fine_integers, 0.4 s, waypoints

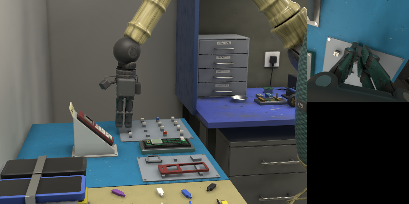R 704 -204 40, 6 0 -100, 3 -100 0, 11. Camera 754 1124 440, -11 -96 -25, -99 11 0
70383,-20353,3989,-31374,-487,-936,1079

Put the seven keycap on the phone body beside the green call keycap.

60806,-8910,5720,-31407,-486,-897,601
